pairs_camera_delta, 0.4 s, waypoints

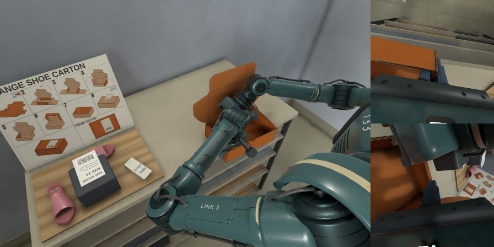R 110 22 814, -62 72 32, -66 -24 -71, 0. L 137 110 804, -3 59 81, -89 35 -28, 10. Base. Camera 696, -4 -68 -73

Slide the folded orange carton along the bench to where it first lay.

R: position x=+2 y=-2 z=-4 rotation rx=+0.4 ry=+1.6 rz=-1.6 | L: position x=+0 y=+0 z=+0 rotation rx=-0.1 ry=+0.1 rz=-0.4 grip=-10 | base forward=+0 left=+0 turn_left=+0.0
